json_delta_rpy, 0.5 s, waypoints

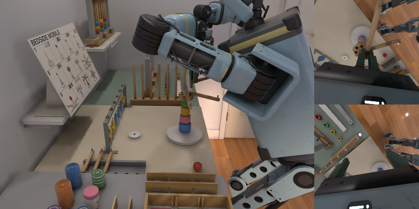R 404 -298 322, 0 0 -100, -100 3 0, 110. L 321 28 286, -5 -1 -100, -84 54 3, 11. Base. Camera 6 1000 653, 41 -80 -43, -89 -45 -1

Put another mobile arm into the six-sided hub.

{"right": {"position": {"x": -0.1, "y": 0.4, "z": 0.1}}, "left": {"position": {"x": 11.4, "y": -15.6, "z": -21.0}, "rotation": {"roll": 0.6, "pitch": -2.6, "yaw": -2.9}, "grip": 0.00}, "base": {"forward": -0.3, "left": 0.0, "turn_left": 0.0}}
